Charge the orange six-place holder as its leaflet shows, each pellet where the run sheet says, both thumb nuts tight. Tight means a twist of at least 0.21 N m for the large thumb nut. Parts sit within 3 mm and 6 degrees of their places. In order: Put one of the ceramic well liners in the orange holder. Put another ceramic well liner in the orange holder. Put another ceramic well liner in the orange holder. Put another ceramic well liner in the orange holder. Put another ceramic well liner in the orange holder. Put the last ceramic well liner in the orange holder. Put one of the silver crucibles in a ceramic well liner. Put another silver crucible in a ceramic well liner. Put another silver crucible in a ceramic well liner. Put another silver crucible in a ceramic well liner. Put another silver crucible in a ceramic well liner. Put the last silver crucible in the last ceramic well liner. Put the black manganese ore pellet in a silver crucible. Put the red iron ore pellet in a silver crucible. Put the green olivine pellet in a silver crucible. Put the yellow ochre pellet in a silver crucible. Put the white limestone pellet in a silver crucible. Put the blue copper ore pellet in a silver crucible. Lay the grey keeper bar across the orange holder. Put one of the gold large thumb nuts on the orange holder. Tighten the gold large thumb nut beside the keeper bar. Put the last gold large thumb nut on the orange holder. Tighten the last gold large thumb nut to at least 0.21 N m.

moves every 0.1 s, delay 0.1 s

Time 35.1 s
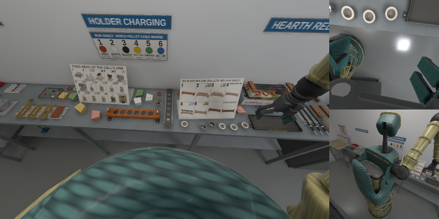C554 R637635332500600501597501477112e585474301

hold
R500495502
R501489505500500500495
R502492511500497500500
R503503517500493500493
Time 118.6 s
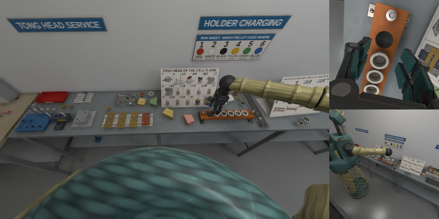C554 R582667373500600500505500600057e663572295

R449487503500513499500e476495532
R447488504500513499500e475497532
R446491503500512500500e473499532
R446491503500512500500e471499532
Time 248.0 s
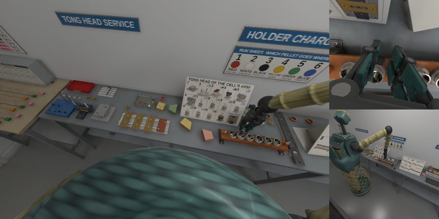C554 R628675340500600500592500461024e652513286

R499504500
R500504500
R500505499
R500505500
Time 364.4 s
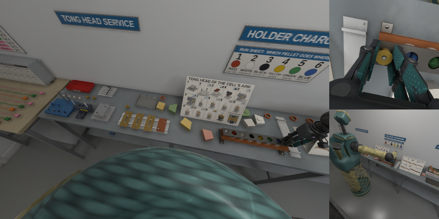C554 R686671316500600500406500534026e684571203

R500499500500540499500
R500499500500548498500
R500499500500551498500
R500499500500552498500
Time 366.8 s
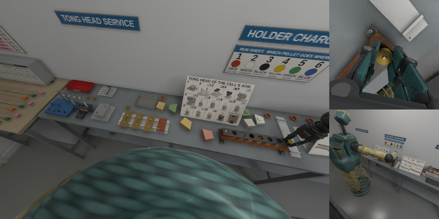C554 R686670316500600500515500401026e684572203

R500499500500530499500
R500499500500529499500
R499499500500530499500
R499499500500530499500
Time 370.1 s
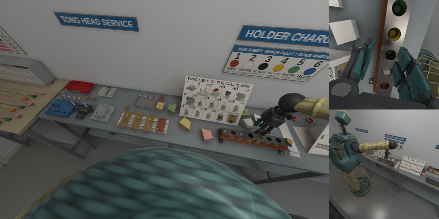C554 R635660331501600499468500405044e679542236

R450505516501487502500e487488545
R452505516501487502500e484488548
R451505516501487502500e481490550
R448504518500487501500e478491552
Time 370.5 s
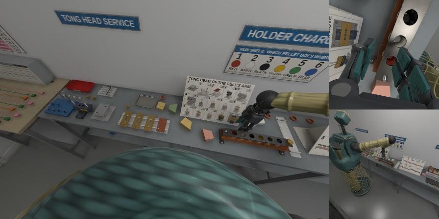C554 R614661337500600500487500401044e674535258

R445502518500487500500e475493553
R444503518501487501500e473495551
R446503517501487501500e471495549
R448504516500487501500e471499547
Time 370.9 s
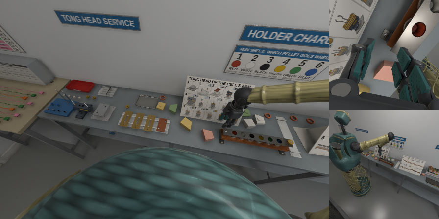C554 R589663345501600500509500400044e661530287

R447503517500487501500e469502546
R447503518501487501500e466501544
R446503518501487501500e463501543
R446503517501487501500e462503541
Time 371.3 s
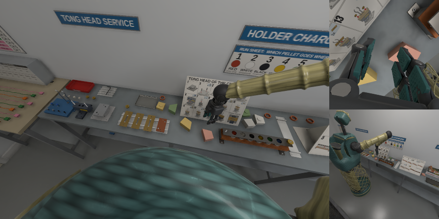C554 R568665351500600500526500403044e649531302

R447503517500487501500e460505539
R447504517500487500500e460507537
R447504517501487500500e460508534
R446503517501487501500e460508531
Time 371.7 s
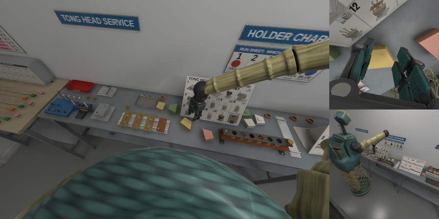C554 R542666359501600500547499412044e627533323

R446503517500487501500e460508529
R447504517500487501500e457510528
R447504517501487501500e458511525
R447504516501487500500e459513523
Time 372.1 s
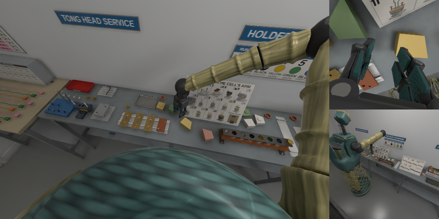C554 R519668367500600500563500422044e608538336

R446503516500487500500e459513521
R446503516500487501500e458513519
R446504517501487501500e457514517
R446504516501487501500e456517516
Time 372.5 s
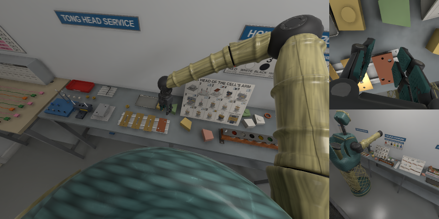C554 R499669373500600499575500434044e594542342

R447503516500487500500e456518514
R447503516500487500500e456518512
R447504516501487501500e456519510
R446504516501487501500e455519508
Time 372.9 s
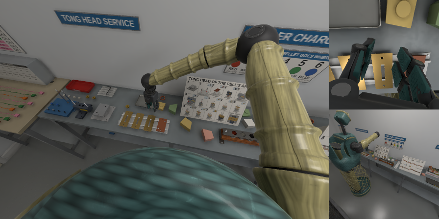C554 R476671380501600499587499450044e575550349

R447503516501488501500e454519506
R447504516501488501500e454520504
R448504516501487500500e453521502
R447503516501487500500e451523500
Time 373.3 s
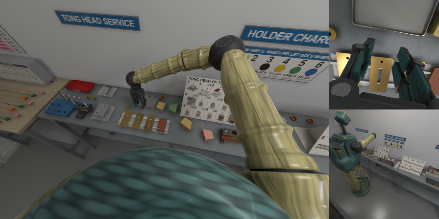C554 R450673388500600499595499470044e549562352

R448504516501487501500e453521497
R450506515501488501500e451522495
R459507512501490500500e460519493
R471508509501493500500
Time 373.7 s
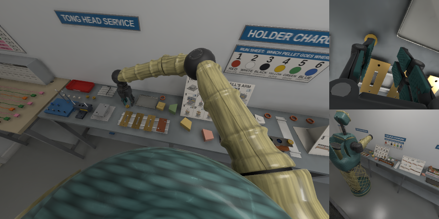C554 R431675394500600499599500486044e534569350

R486506506
R496503502501499501500
hold
R501500500
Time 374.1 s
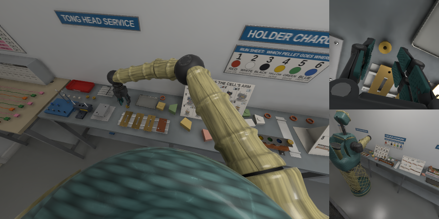C554 R425677396500600500600500490044e525574348

hold
hold
hold
R500500501
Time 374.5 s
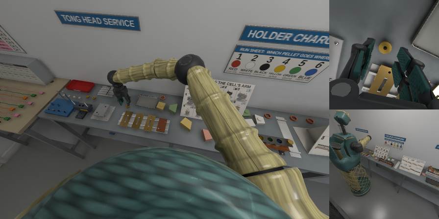C554 R425677396500600500600500490044e525574349

hold
R500501500
Re504509501
hold
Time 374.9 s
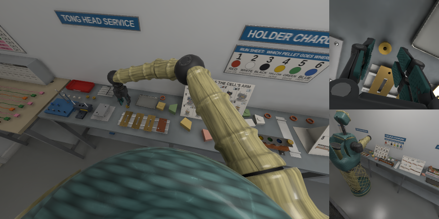C554 R425678396500600500600500490044e525574349

R501501500
R501508500
R500515500
R500520501e497517499
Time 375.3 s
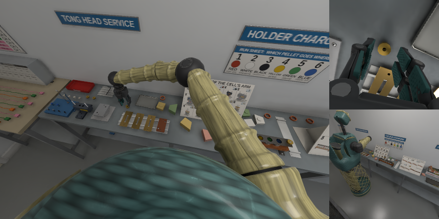C554 R426681396500600500600500490044e525578349

R501520501e501521499
R501517500e503522499
R500512500e501518499
hold
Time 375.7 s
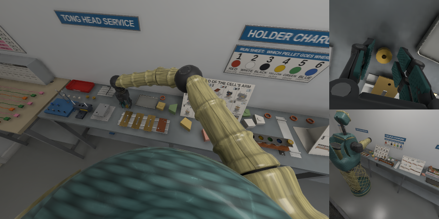C554 R426688396500600500600500490044e526587348

R500502500
hold
R501500500500500500478
hold
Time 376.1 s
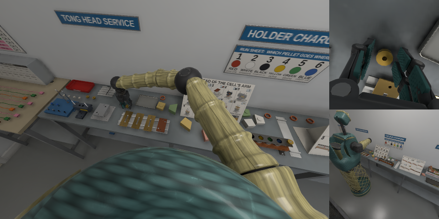C554 R426689396500600500600500490044e526587348

hold
hold
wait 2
R501488499
R502476499
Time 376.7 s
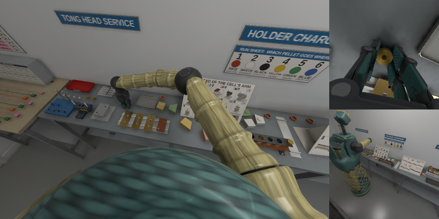C554 R426689396500600500600500490025e526587348

R507467498500498500500e513479505
R513467495500495500500e520479506
R520472493500493500500e527479506
R527480490499492500500
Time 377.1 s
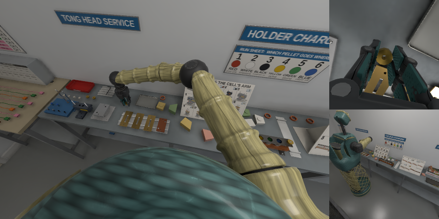C554 R429677395500600501600500494025e532578350

R536488487499490500500
R544493484499489500500e547487504
R549495482499488500500e552488502
R552495481499487500500e552488500
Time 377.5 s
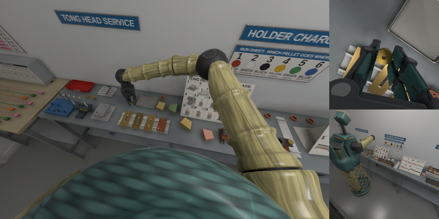C554 R446670389500600501599500510025e555569352

R552496481498487499500e551487497
R553496480498487499500e550488495
R553495481499486500500e552486492
R553496480499486500500e552489490
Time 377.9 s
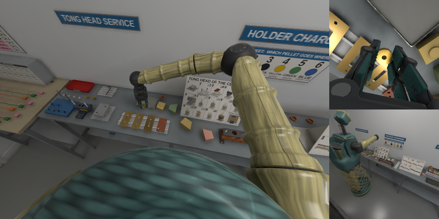C554 R469668380500600501596500529025e577562350

R554496480499487499500e551490488
R553495481499487499500e549489486
R552496481499487500500e550488483
R553496480499487500500e548489481
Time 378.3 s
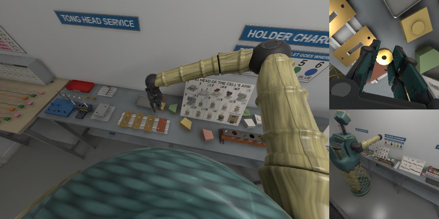C554 R488666373500600501589500545025e593559346

R553495480499487499500e548491479
R553495480499486499500e546493477
R553496480499486499500e547491474
R552496481499487500500e547491471
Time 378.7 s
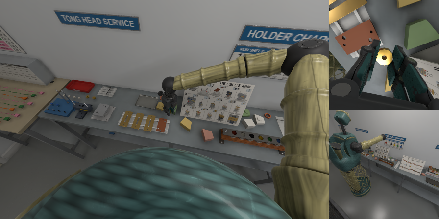C554 R511664365500600501578500562025e614555337

R552495481499487500500e545493469
R553496480499487499500e545493466
R552495481499487499500e543492464
R553495481499487500500e543493460
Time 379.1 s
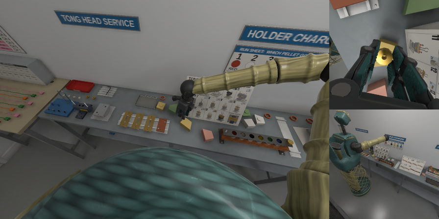C554 R536662355500600501563500578025e639550319

R552495481499487500500e543494457
R552496480499487500500e539496456
R552496480499487499500e537497454
R552496481500487499500e537498450
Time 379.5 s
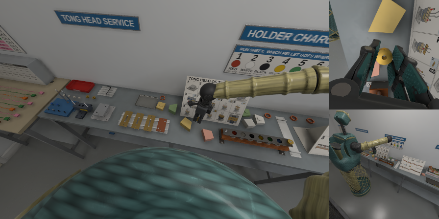C554 R559660347499600500546500589025e657549299

R552498480500487500500e535501447
R552499480499487500500e531502447
R547502482499488499500e526505452
R541505485499490499500e521507458
